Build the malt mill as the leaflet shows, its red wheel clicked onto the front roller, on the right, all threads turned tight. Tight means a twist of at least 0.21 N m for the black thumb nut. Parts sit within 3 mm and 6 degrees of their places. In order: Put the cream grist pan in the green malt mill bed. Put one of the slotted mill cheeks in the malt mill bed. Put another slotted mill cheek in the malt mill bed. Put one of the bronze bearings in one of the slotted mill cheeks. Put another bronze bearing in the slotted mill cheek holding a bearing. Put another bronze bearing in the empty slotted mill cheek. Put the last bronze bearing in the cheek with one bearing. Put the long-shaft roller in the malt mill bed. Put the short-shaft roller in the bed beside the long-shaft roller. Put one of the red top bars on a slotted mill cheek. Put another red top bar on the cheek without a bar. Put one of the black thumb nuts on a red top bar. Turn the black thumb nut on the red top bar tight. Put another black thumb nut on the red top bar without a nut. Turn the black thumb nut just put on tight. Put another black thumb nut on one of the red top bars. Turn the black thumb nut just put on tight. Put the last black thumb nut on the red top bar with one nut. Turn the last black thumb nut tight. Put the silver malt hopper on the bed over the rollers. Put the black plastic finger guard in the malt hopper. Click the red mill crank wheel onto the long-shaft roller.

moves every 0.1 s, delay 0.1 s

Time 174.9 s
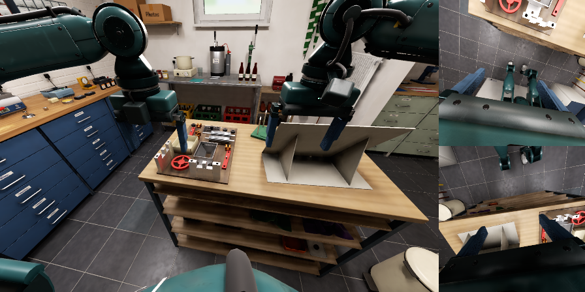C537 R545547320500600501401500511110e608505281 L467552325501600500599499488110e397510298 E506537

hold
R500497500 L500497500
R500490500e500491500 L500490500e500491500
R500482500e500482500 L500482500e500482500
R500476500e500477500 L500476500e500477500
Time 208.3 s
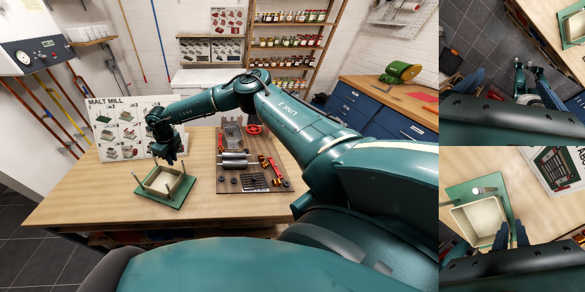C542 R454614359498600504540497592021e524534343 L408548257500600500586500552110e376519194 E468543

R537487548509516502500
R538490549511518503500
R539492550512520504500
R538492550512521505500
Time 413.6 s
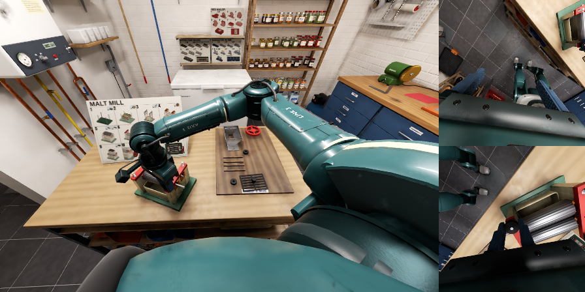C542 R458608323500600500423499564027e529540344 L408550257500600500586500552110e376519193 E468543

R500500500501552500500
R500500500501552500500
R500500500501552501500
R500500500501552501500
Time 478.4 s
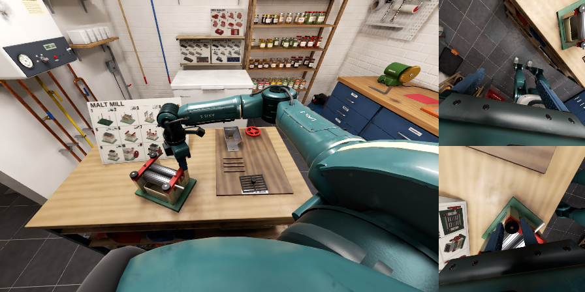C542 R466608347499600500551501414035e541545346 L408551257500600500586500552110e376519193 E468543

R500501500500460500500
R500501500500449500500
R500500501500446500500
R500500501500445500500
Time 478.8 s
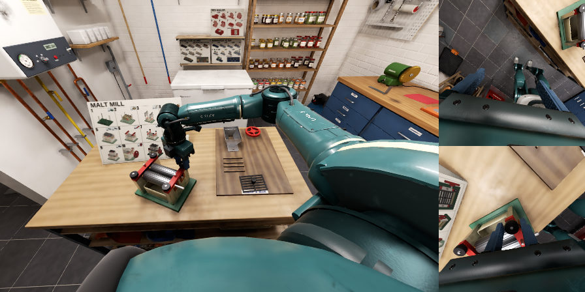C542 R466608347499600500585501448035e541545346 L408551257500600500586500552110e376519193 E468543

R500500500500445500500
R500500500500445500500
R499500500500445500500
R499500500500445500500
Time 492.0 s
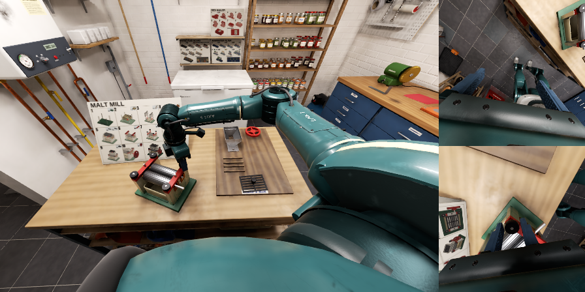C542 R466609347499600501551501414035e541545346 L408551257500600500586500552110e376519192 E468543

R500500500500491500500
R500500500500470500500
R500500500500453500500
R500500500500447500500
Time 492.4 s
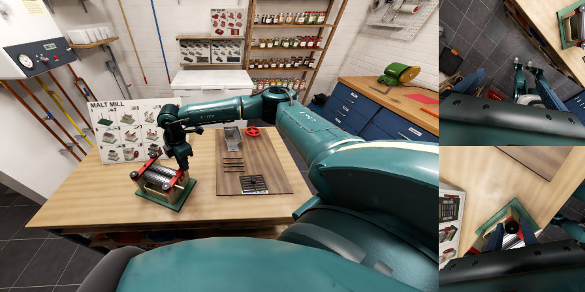C542 R466609347499600501573501432035e541545346 L408551257500600500586500552110e376519193 E468543

R500500500500446500500
R500500500500445500500
R500500500500445500500
R500500500500445500500e499496500
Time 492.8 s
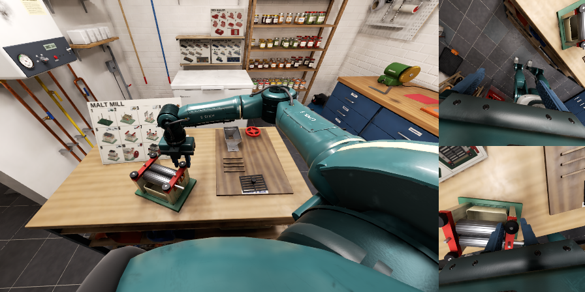C542 R466609347499600501600501506035e541545346 L408551257500600500586500552110e376519193 E468543

R500500500500445500500
R499500500500445500500
R500501500500445500500
R500500500500445500500
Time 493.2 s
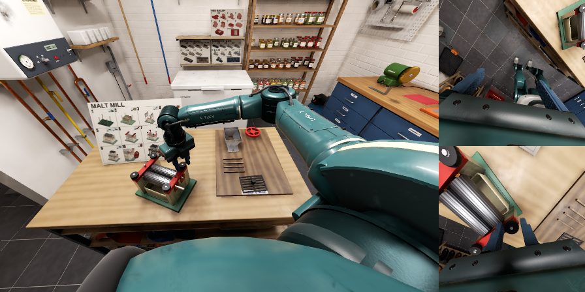C542 R466610347499600501563500577035e541545346 L408552257500600500586500552110e376520192 E468543

R500500500500445500500
R500500500499445500500
R500500500499445500500
R500500500500446500500
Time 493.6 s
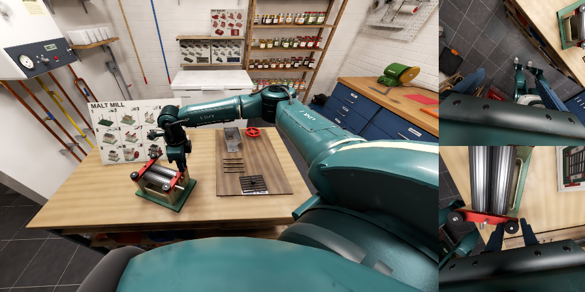C542 R466610347499600500487500599035e541544346 L408552257500600500586500552110e376520192 E468543

R500500500500445500500
R500500500500445500500
R500500500500445500500
R500500500500445500500
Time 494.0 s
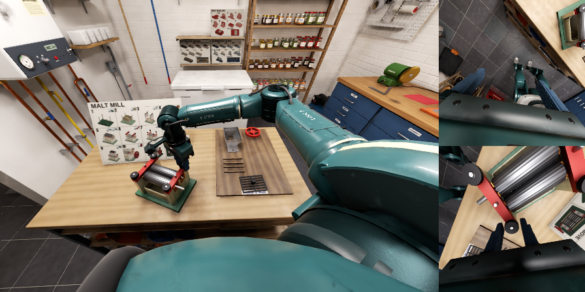C542 R466610347499600500418499558035e541544346 L408552257500600500586500552110e376520192 E468543

R500500500500445500500e500495501
R500500500500446500500
R500499500499446500500
R500499500499445500500
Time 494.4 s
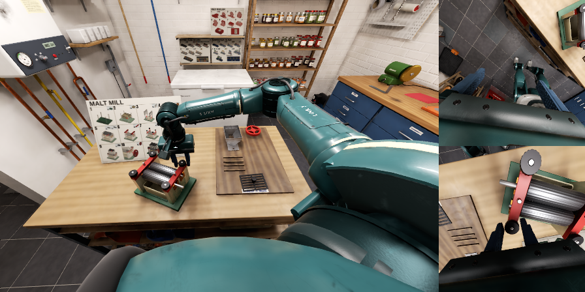C542 R466607347499600501402499480035e541540346 L408550257500600500586500552110e376519193 E468543

R501501500500445500500
R500500500500445500500
R500500500500454500500
R500500500500475500500
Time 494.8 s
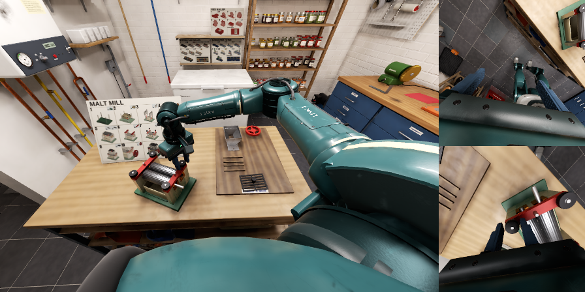C542 R466607347499600500447500415035e541540346 L408550257500600500586500552110e376519193 E468543

R500500500500492500500
R500500500
R500500500500500500465
hold
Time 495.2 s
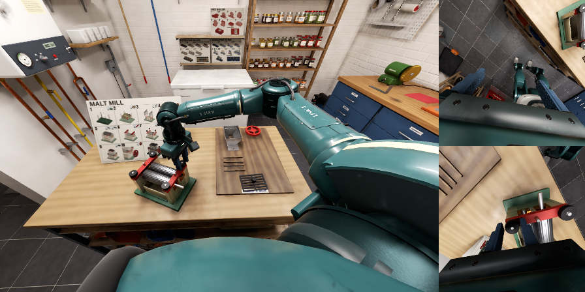C542 R466607347499600500459500409035e541541346 L408550257500600500586500552110e376519193 E468543

hold
hold
R500500501500509500500e499495500
R500500501500530500500
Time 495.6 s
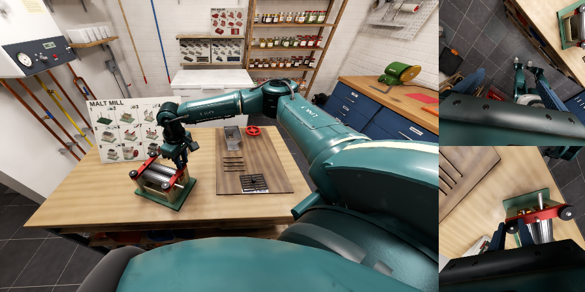C542 R466607347499600500458500409027e541541346 L408550257500600500586500552110e376519193 E468543

R500500500500547500500
R500500500500554500500
R500500500500555500500
R500500501500555500500
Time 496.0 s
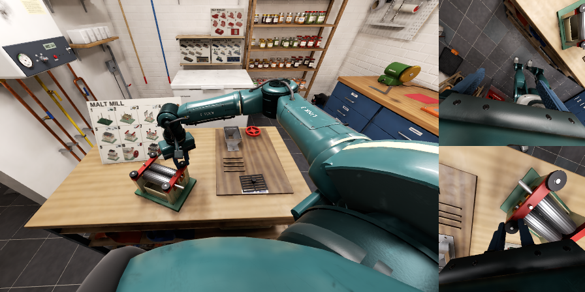C542 R466608347499600500410499457027e541541346 L408551257500600500586500552110e376519193 E468543

R500500501500555500500
R500500501500555499500
R500500501500555499500
R500500501500555500500
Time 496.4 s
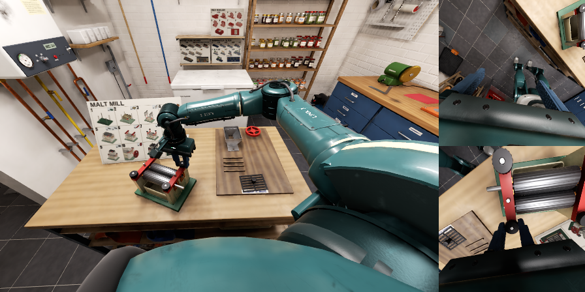C542 R466608347499600500407499536027e541542346 L408551257500600500586500552110e376519193 E468543

R500500501500555500500
R500500501500555499500
R500500501500555499500e498497500
R500500501500555500500
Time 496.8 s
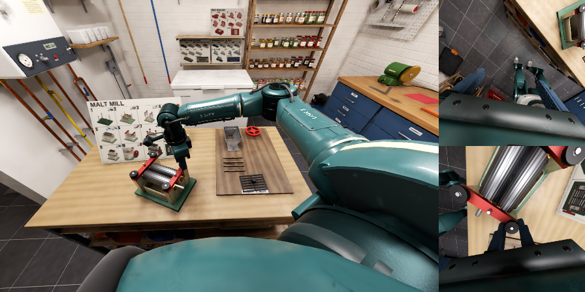C542 R466608347499600500463499593027e541543346 L408551257500600500586500552110e376519193 E468543

R500500501500555500500
R500500501500555499500
R500500501500555499500
R500500501500555500500
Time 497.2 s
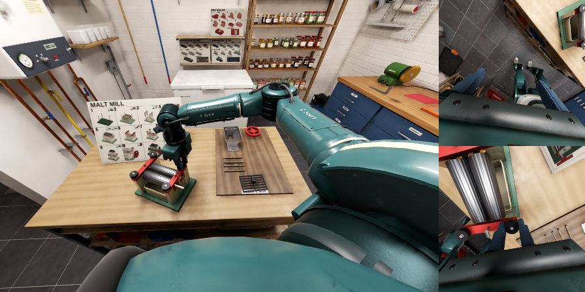C542 R466608347499600500542500591027e541543346 L408551257500600500586500552110e376519193 E468543

R500500501500555500500
R500500501500555500500
R500500501500555500500
R500500501500555500500
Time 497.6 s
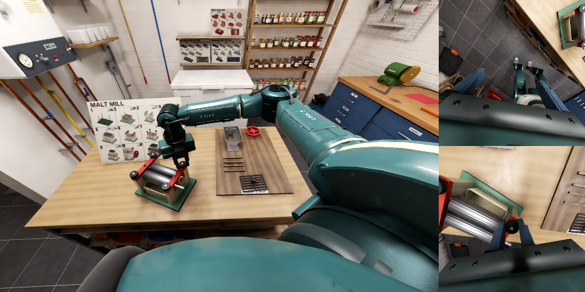C542 R466608347499600500595501531027e541544346 L408551257500600500586500552110e376519193 E468543

R501500501500555500500e500499500
R501500501500555500500
R501500501500555499500
R501500501500555499500
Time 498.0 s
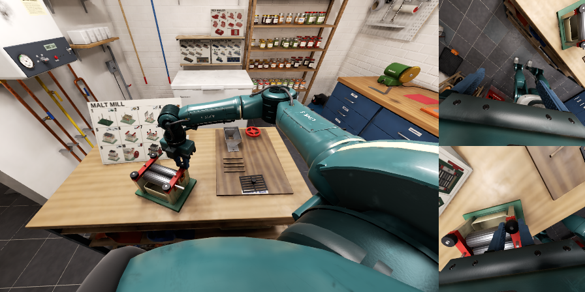C542 R466609347499600500588501452027e541545346 L408552257500600500586500552110e376519193 E468543

R501500501500546499500
R501500501500526499500
hold
hold
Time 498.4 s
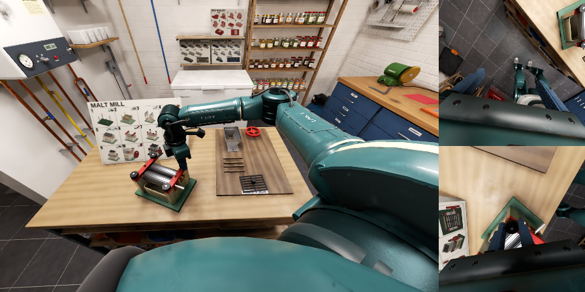C542 R466609347499600500551501414027e542546346 L408552257500600500586500552110e376519193 E468543

R501500501500500499510
R501500501500500499509
hold
R500500499500499500500
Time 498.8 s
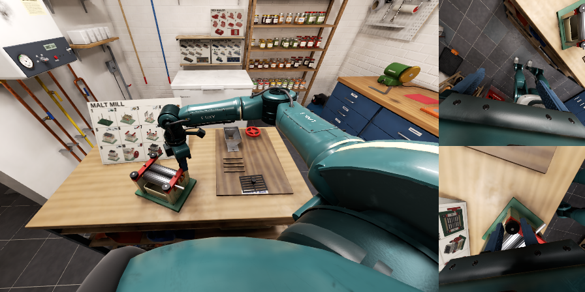C542 R466609347499600500550501413036e541546345 L408552257500600500586500552110e376519192 E468543

R499500499500498500500
R499500500500482500500
R500500500500460500500
R500500500500449500500
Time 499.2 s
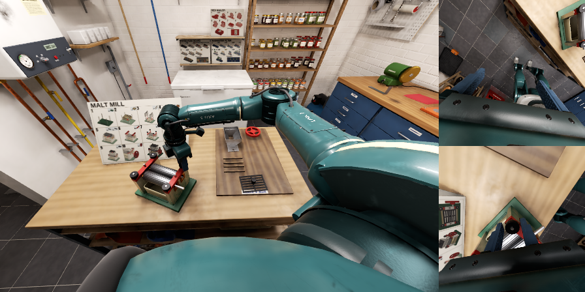C542 R466609347499600500566501425036e541546345 L408552257500600500586500552110e376519192 E468543

R500500500500447500500
R500500500500446500500
R500500500500446500500e499496500
R500500500500446500500
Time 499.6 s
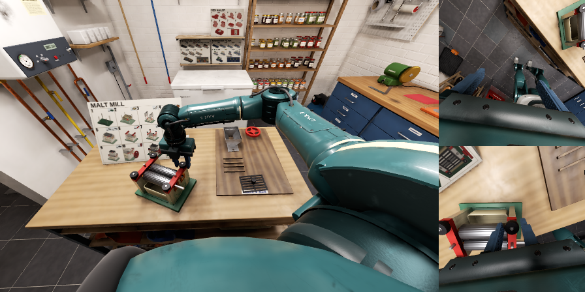C542 R466609347499600500600501494036e541546346 L408552257500600500586500552110e376519192 E468543

R500500500500446500500
R500500500500446500500
R499500500500447500500
R500500499500447500500
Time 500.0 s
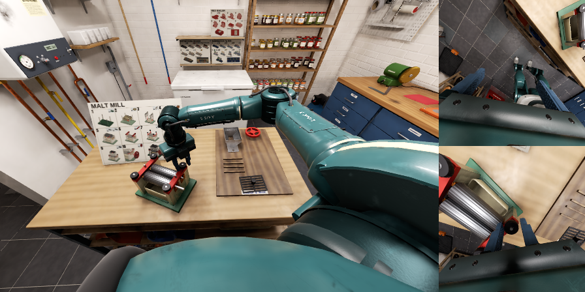C542 R466610347499600501573500568036e541545346 L408553257500600500586500552110e376520192 E468543

R500500500500446500500
R500500500500446500500
R500500500499446500500
R500500500499446500500
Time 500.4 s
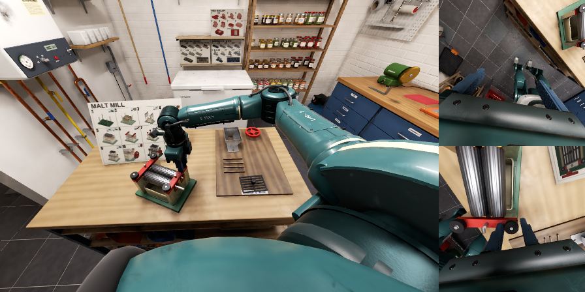C542 R466610347499600501502499600036e541545346 L408553257500600500586500552110e376520192 E468543

R500500500500447500500
R500500500500447500500
R500500500500446500500e500495501
R500500500500446500500
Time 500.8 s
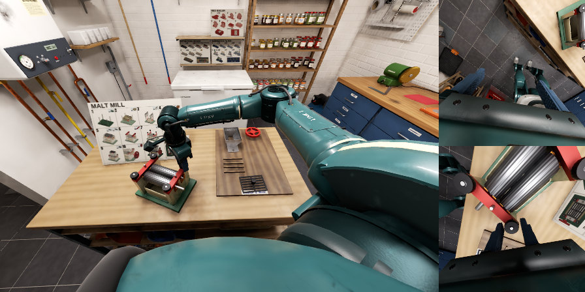C542 R466610347499600500430499571036e541544346 L408552257500600500586500552110e376519192 E468543

R500499500500446500500
R500499500500447500500
R501501500499447500500
R500500500499446500500
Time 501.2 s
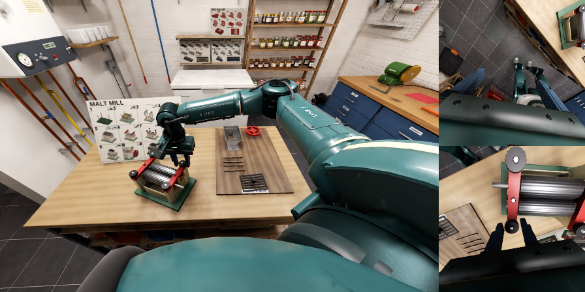C542 R466607347499600501400499499036e540541346 L408550257500600500586500552110e376519193 E468543

R500500500500446500500
R500500500500447500500e501495500
R500500500500448500500
R500500500500464500500
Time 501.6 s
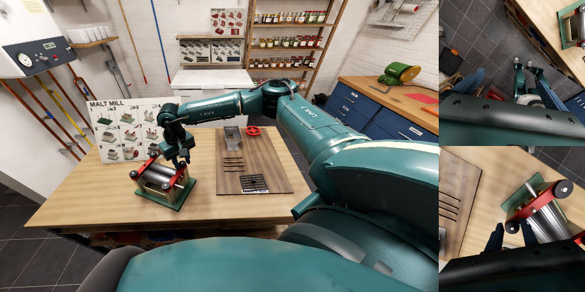C542 R466608347499600500431500428036e541541346 L408551257500600500586500552110e376519193 E468543

R500501500500485500500
hold
R500500500500501500465
hold
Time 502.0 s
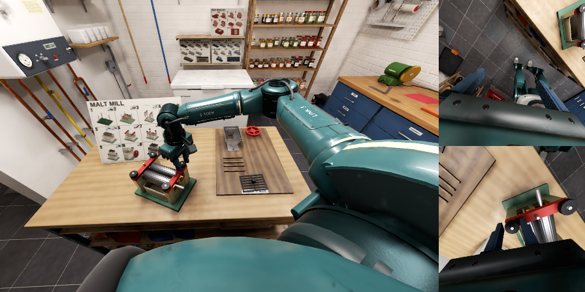C542 R466608347499600500449500414036e540541346 L408551257500600500586500552110e376519193 E468543

R500500500500500500500
hold
R501500500500502500500
R501500500500518500500
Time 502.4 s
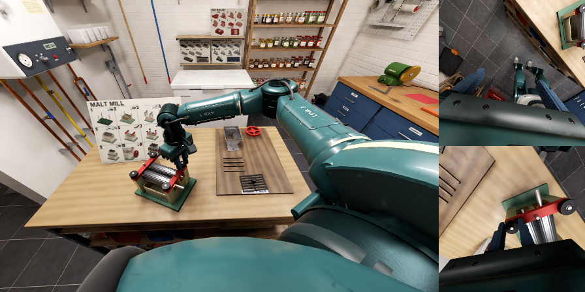C542 R466608347499600500449500414027e540541346 L408551257500600500586500552110e376519193 E468543

R500500500500539500500
R500500500500551500500
R500500500500554500500
R500500500500554500500
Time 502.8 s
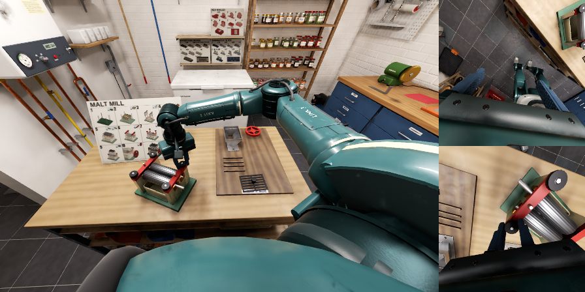C542 R466608347499600500410499457027e541541346 L408551257500600500586500552110e376519193 E468543

R500500500500554500500
R500500500500554500500
R500500500500554500500
R500500500500554500500e499497500
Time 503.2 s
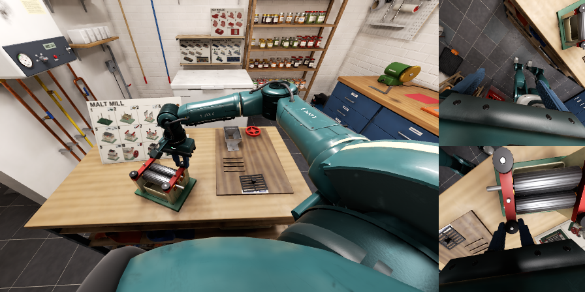C542 R466608347499600500406499535027e541542346 L408551257500600500586500552110e376519193 E468543

R500500500500554500500
R500500501500553500500
R500500501500553500500
R500500501500554500500
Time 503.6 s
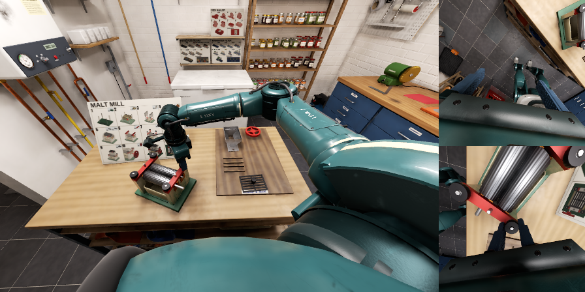C542 R466609347499600500460499591027e541542346 L408551257500600500586500552110e376519193 E468543

R500500501500554500500
R500500501500554500500
R500500501500554500500
R500500501500554500500
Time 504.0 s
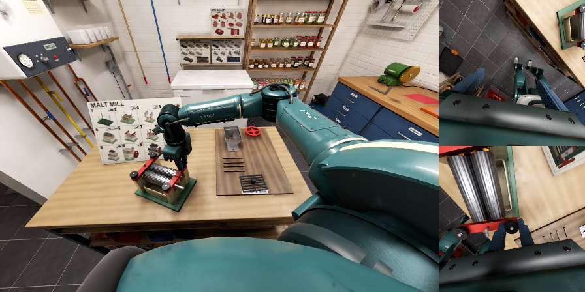C542 R466609347499600500538500592027e541544346 L408551257500600500586500552110e376519193 E468543

R500500501500554500500e499499500
R500500501500554500500
R500500501500554500500
R500500501500554500500
